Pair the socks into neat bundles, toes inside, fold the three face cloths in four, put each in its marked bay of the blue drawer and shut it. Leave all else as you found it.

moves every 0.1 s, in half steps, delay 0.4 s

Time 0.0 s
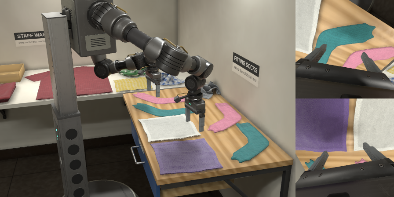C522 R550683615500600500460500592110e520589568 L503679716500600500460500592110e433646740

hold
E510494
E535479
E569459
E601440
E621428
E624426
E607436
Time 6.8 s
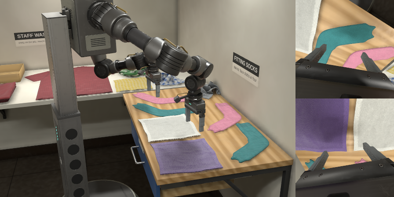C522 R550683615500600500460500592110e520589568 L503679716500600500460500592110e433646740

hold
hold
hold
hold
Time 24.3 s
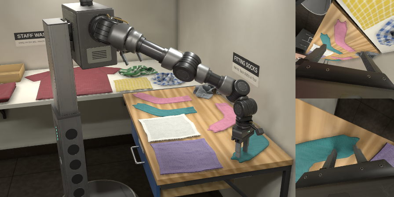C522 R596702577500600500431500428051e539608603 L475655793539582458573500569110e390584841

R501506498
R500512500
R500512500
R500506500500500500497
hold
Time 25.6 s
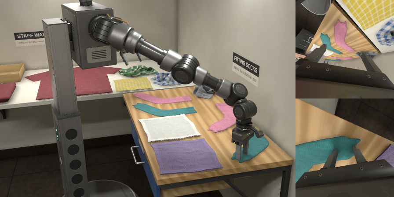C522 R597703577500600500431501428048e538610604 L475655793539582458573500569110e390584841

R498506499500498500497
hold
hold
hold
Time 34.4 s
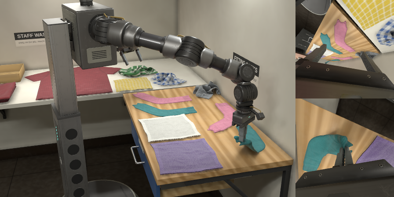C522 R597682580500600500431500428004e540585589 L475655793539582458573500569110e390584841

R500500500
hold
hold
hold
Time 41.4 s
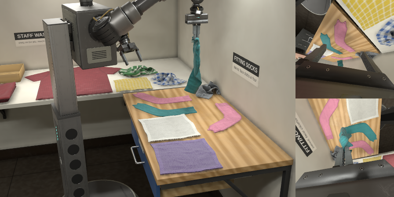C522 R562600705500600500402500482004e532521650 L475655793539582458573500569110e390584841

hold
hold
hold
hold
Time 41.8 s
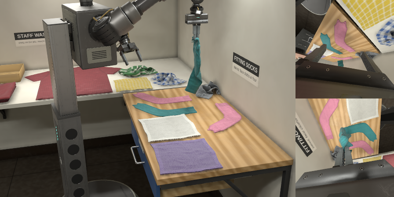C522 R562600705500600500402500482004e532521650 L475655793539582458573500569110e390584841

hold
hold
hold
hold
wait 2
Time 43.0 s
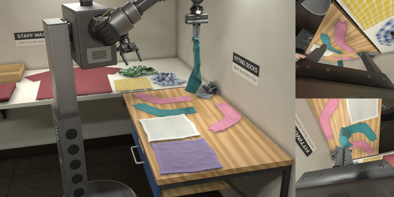C522 R562600705500600500402500481004e532521650 L475655793539582458573500569110e390584841

R500498500502398501500
R498500499500392500500e491490502
R498500499500390500500e500500500
R500500500500392500500
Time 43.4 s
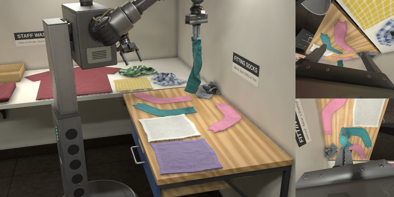C522 R562600705500600499418500443004e530518651 L475655793539582458573500569110e390584841

R502500499500390500500e501500498
R500500500500390500500
R500500500502390501500e503504497
R500498500500390500500e502502499
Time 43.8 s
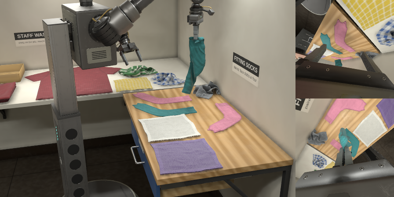C522 R562600705500600500479500402004e529517651 L475655793539582458573500569110e390584841

R501500498500390500500e505504497
R500500500500392500500e502502501
R500502500500390500500e501502498
R500500500500392500500e498498499
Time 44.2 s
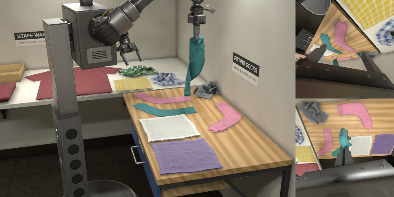C522 R562600705500600500553500415004e529517651 L475655793539582458573500569110e390584841

R498498499500390500500e500500500
R498498499499390502500
R501500498499390502500e500500500
R501500498500394500500e502500499
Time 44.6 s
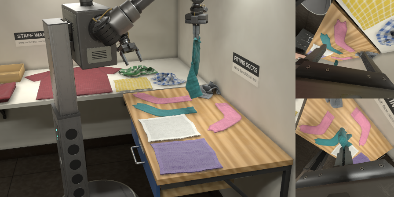C522 R562600705500600500597500475004e529517651 L475655793539582458573500569110e390584841

R500500500502402501500e503502497
R500500500500416500500
R500500500500432500500
R500498500500450500500
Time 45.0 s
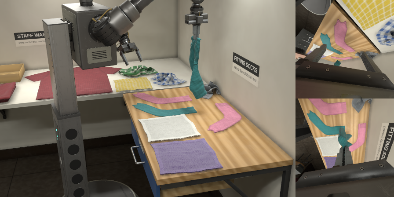C522 R562600705500600500587500549004e529517651 L475655793539582458573500569110e390584841

R500498500500464500500
R500500500500480500500
hold
R501500498
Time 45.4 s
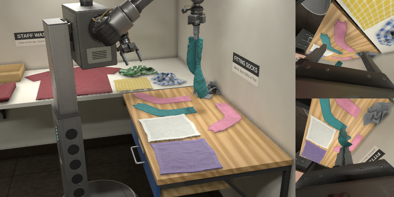C522 R562600705500600500548500588004e528516652 L475655793539582458573500569110e390584841

hold
hold
hold
R496504499
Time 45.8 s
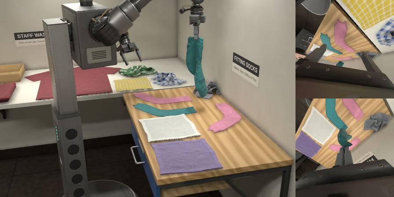C522 R562600705500600500536500593004e527515652 L475655793539582458573500569110e390584841

R494512500500498500500
R487524501500496500500
R482534499500494500500
R478540498500492500500
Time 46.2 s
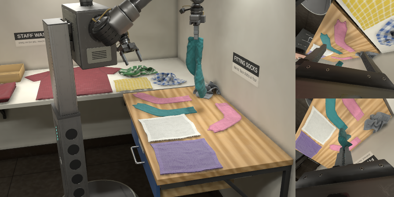C522 R562600705500600500537500593004e527515652 L475655793539582458573500569110e390584841

R478540498500492500500
R477540500500494500500
R479538500500494500500
R485530500
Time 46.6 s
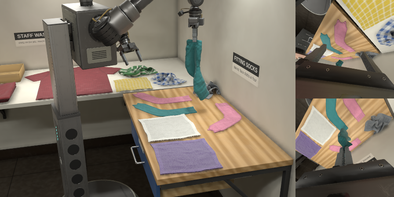C522 R559606705500600500534500594004e529517650 L475655793539582458573500569110e390584841

R492518500502496501500
R494508498
R498502499
hold
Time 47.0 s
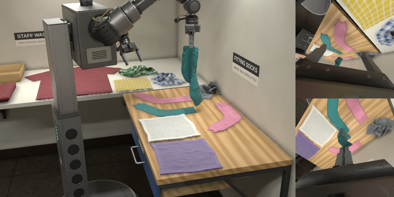C522 R555613705500600500529500596004e532520650 L475655793539582458573500569110e390584841

hold
hold
hold
hold
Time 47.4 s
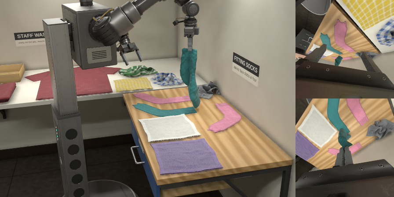C522 R554615705500600500528500596004e532521649 L475655793539582458573500569110e390584841

hold
hold
hold
hold
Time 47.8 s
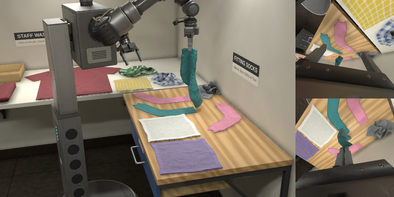C522 R554615705500600500528500596004e532521649 L475655793539582458573500569110e390584841

hold
hold
hold
hold
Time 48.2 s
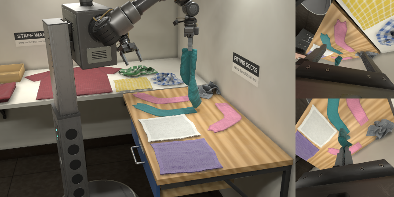C522 R554615705500600500528500596004e532521649 L475655793539582458573500569110e390584841

hold
hold
hold
hold
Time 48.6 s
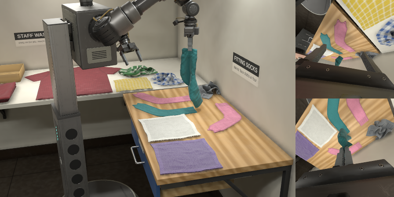C522 R554615705500600500528500596004e532521649 L475655793539582458573500569110e390584841

hold
hold
hold
hold
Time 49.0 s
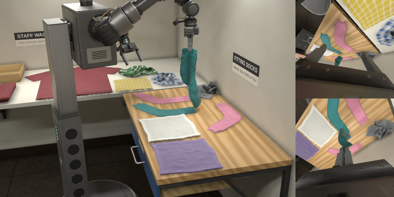C522 R554615705500600500528500596004e532521649 L475655793539582458573500569110e390584841

hold
hold
R501500498498498499500
R504500495498494499500
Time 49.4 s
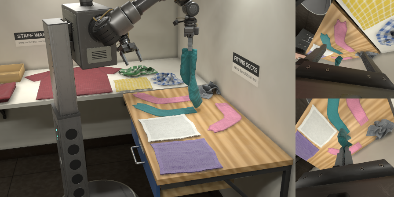C522 R554615705500600500528500596004e532521649 L475655793539582458573500569110e390584841

R507502491500488500500
R508502488500484500500
R508504486500482500500
R508506488500482500500
R507508489500482500500
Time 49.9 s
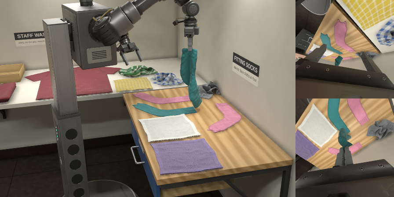C522 R554615704500600500526500597004e532521649 L475655793539582458573500569110e390584841

R504508493500482500500
R504508495500482500500
R504508495500482500500
R502508494500482500500
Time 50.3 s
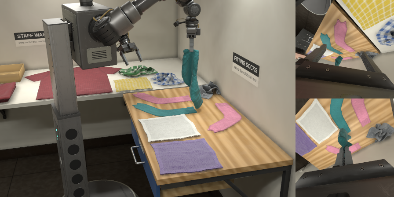C522 R556616702500600500512500599004e532521648 L475655793539582458573500569110e390584841

R501510496500482500500
R496514499500484500500
R491520502500486500500
R480526505
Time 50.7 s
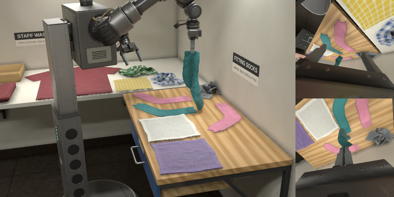C522 R557618701500600500501500600004e533521648 L475655793539582458573500569110e390584841

R473530507500496500500
R467530507
R469530508500498500500
R468532510
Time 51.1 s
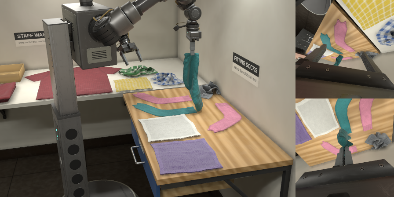C522 R556621701500600500490500600004e533523648 L475655793539582458573500569110e390584841

R468534510500496500500
R469534508
R469532508500496500500
R471532509
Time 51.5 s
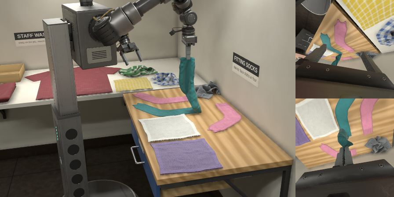C522 R550628702500600500489500599004e535525651 L475655793539582458573500569110e390584841

R471534509502496501500
R471534509
R469534508499496502500
R468532510
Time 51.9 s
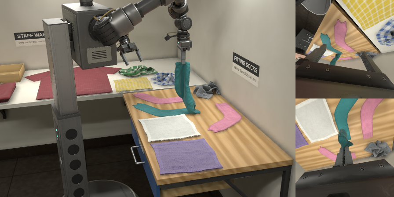C522 R543634704500600500486501599004e536529654 L475655793539582458573500569110e390584841

R468532510500498500500
R470534510
R471534509500496500500
R471534509500496500500
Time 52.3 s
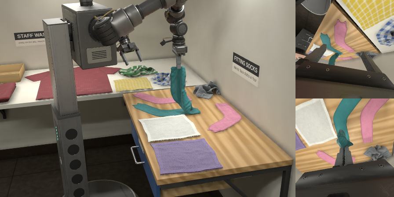C522 R537641706500600500484500599004e537534657 L475655793539582458573500569110e390584841

R471532509
R469534508500498500500
R471532509500496500500
R478524506
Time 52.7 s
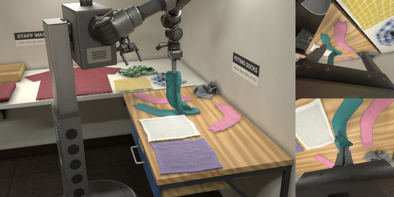C522 R531648708500600500482500598004e537538662 L475655793539582458573500569110e390584841

R486514505
hold
R498502499
hold
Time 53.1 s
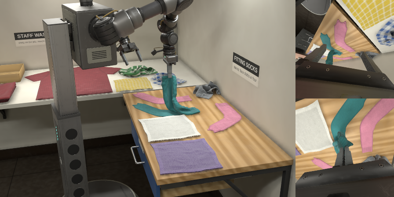C522 R525655710500600500480500598004e537543667 L475655793539582458573500569110e390584841

hold
hold
R500500500
hold
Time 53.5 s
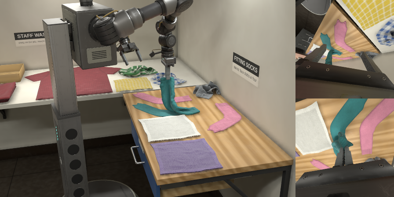C522 R524656711500600500480500598004e537544667 L475655793539582458573500569110e390584841

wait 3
R496506501500498500500
R489512501
R479522502500496500500
R470530502500494500500
R465538505500492500500
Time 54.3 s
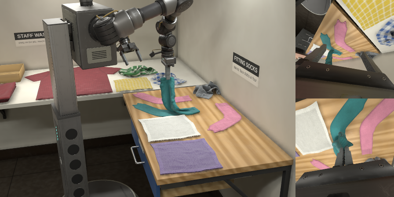C522 R524656711500600500480500598004e537544668 L475655793539582458573500569110e390584841

R465538505500490500500
R465538507500490500500
R465538507500492500500
R464538509500492500500
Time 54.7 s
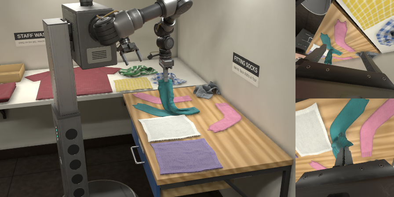C522 R519661711500600500477500597004e536549671 L475655793539582458573500569110e390584841

R466536509502492501500
R466538509502492501500
R468536510500492500500e495550517
R466538509500492500500e493554519
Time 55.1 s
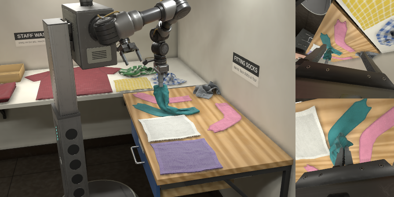C522 R512669713500600499471501596004e534556677 L475655793539582458573500569110e390584841

R466536511500492500500e491554518
R466536511500490500500e491554518
R467536514500488500500e489548516
R467536514500486500500e484544521
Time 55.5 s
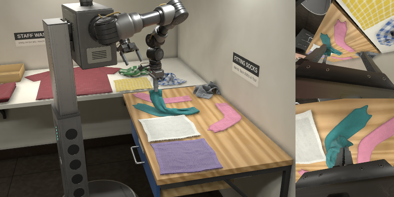C522 R505677715500600500466500594004e533565681 L475655793539582458573500569110e390584841

R467538516500486500500e482550520
R467536516500486500500e484554514
R467536516501486498500
R466536518502486501500
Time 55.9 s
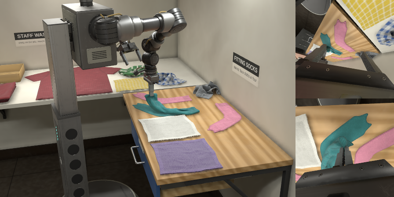C522 R499684717500600500459500591004e530575685 L475655793539582458573500569110e390584841

R470532519502488501500e479542515
R475526514500492500500e486540506
R485516508500494500500e491530502
hold
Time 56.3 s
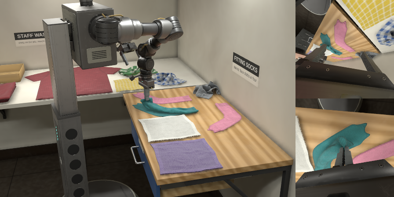C522 R492692721500600499450500587004e526584689 L475655793539582458573500569110e390584841

R498502499
hold
hold
hold
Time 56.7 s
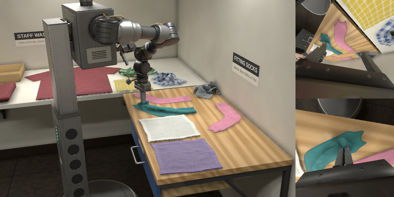C522 R487697723500600500445500583004e524591690 L475655793539582458573500569110e390584841

R502494499
R507484496500502500500
R517470490
R523458484500504500500
R528452481500504500500
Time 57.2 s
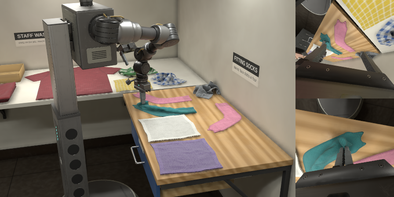C522 R487696723500600500445500583004e524590690 L475655793539582458573500569110e390584841

R527452478500504500500
R527452478500504500500
R525452478500506500500
R525454478
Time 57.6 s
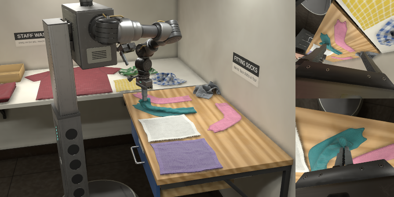C522 R492689721500600500447500585004e528584687 L475655793539582458573500569110e390584841

R526454474498504499500
R528456473498504499500
R526456472500506500500
R527458470
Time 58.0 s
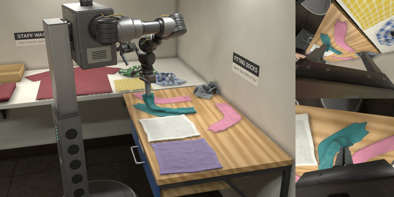C522 R497679716500600500450499586004e534576681 L475655793539582458573500569110e390584841

R525458468500504500500
R525460468500504500500
R525460468500506500500
R526462466
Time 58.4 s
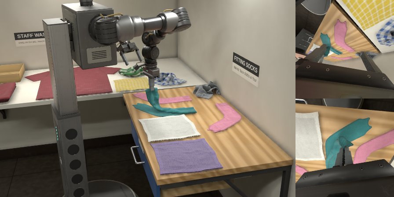C522 R502670711500600500453500588004e538568674 L475655793539582458573500569110e390584841

R527462464498504501500
R527464462498504499500
R525466461500506500500
R526466459500506500500
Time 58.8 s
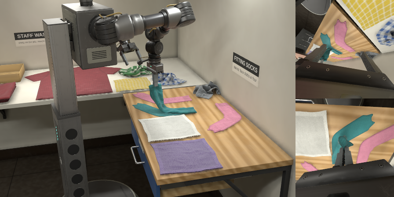C522 R508662704500600501455500590004e542560665 L475655793539582458573500569110e390584841

R525468461
R519476470500502500500
R512486480500502500500
R505494491
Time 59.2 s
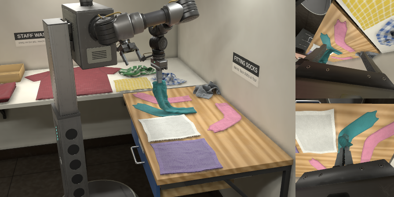C522 R513655696500600500459500591004e544554654 L475655793539582458573500569110e390584841

R501498498
hold
hold
hold
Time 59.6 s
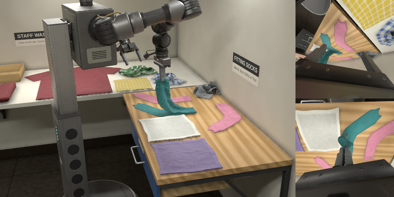C522 R516651691500600500460500592004e545551648 L475655793539582458573500569110e390584841

hold
R502500492
R504500485
R506502471
R505506458
R499512452e505504468
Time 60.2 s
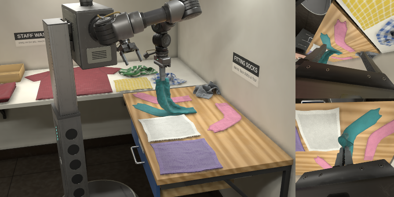C522 R516651691500600500460500592004e545551648 L475655793539582458573500569110e390584841

R491518458
R478524475500498500500
R469532493499496502500
R464534509498494499500
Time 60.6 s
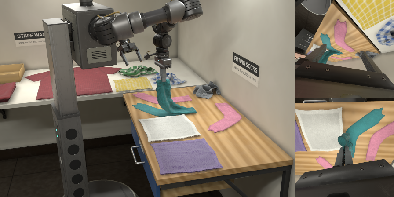C522 R517652685500600500460500592004e547552641 L475655793539582458573500569110e390584841

R466532518500494500500
R469524529500494500500
R473516536500496500500
R476508543500496500500
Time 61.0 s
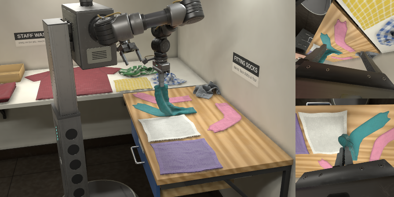C522 R512658681500600500458500591004e547557644 L475655793539582458573500569110e390584841

R475506545500496500500
R477508546500496500500
R478510544500496500500
R478512542502496501500
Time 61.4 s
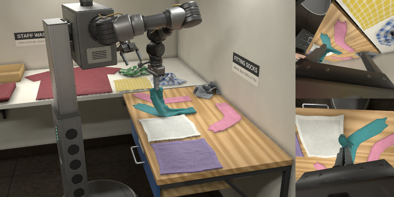C522 R506662688500600500455500589004e545561655 L475655793539582458573500569110e390584841

R478516542502496501500
R481522540500496500500e479514548
R481524540500496500500e480518544
R481526538500496500500e481520540
